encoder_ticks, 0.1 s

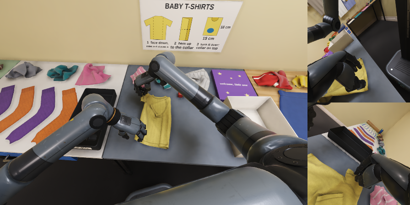R joints 33 29 -28 95 63 -77 -33, 587 -78 133, 0 0 -100, 30 96 0, 0, tips 17 42 121, 24 57 124, 6 55 124, -13 51 121. L joints 25 43 -46 128 73 -76 -39, 363 11 120, 0 0 -100, 30 95 0, 36, tips 17 -21 123, 26 -73 125, 6 -73 125, -15 -73 121. Torso joints 696. Base. Head -14 53. Camera 122 -18 663, 59 -15 -79, -25 -97 0
2427,2378,1730,3129,2765,1168,1671,0,17,42,121,24,57,124,6,55,124,-13,51,121,2336,2538,1520,3509,2882,1186,1604,36,17,-21,123,26,-73,125,6,-73,125,-15,-73,121,696,0,0,2048,1886,2647

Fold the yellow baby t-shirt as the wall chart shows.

2428,2378,1730,3128,2765,1169,1671,0,21,68,108,23,39,117,6,47,120,-13,51,121,2351,2522,1514,3466,2886,1192,1581,36,17,-20,123,26,-73,125,6,-72,124,-15,-74,121,696,0,0,2048,1887,2647
